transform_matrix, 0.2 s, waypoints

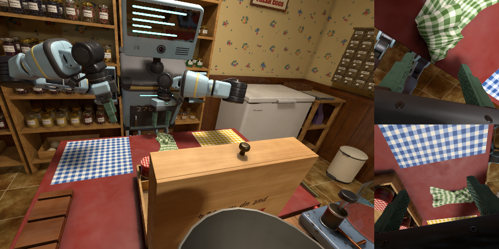R 420 -207 180, 5 26 -96, -100 -2 -5, 85. L 303 -2 68, 9 -9 -99, 42 -90 12, 67. Base. Camera 1062 -180 468, -83 34 -45, 33 94 11
right matrix: 0.038 -0.998 0.046 0.420 -0.965 -0.025 0.260 -0.207 -0.259 -0.054 -0.964 0.180; gripper: 0.085
left matrix: 0.903 0.421 0.086 0.303 0.428 -0.899 -0.091 -0.002 0.039 0.119 -0.992 0.068; gripper: 0.067
base: 0.000 0.000 0.000

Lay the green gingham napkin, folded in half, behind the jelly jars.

right matrix: 0.027 -0.999 0.037 0.419 -0.964 -0.016 0.264 -0.195 -0.263 -0.043 -0.964 0.173
left matrix: 0.844 0.530 0.077 0.312 0.536 -0.833 -0.138 0.006 -0.009 0.158 -0.987 0.084; gripper: 0.085
